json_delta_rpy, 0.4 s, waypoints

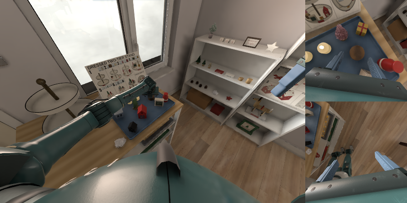R 328 -332 424, 0 0 -100, 0 -100 0, 110. L 674 83 61, 50 3 -86, 9 -100 1, 72. Base. Head 6 46. Camera 110 8 579, 69 7 -72, 11 -99 0

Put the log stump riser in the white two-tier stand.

{"left": {"position": {"x": 22.8, "y": 1.8, "z": -38.4}}, "base": {"forward": 0.0, "left": -0.2, "turn_left": 0.0}, "head": {"pan": 0.0, "tilt": -0.2}}
